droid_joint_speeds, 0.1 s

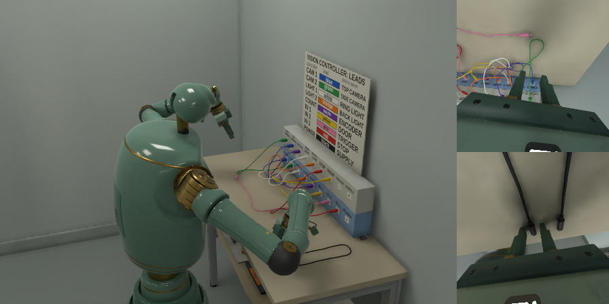R joints 66 52 -68 118 139 -134 -67, 353 -233 815, -42 -1 -91, 3 -100 0, 28. L joints 124 103 -92 128 124 -100 43, 403 435 1003, 41 -11 -90, 24 97 -1, 30. Torso joints 236. Base. Camera -136 -1414 1766, 25 88 -40, 96 -28 -3

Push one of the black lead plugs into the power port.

[0.04, -0.02, -0.01, -0.09, 0.03, -0.04, -0.03, 1.00, 0.00, 0.00, 0.00, 0.00, 0.00, 0.00, 0.00, 0.72, 0.000, 0.000, 0.000, 0.00]
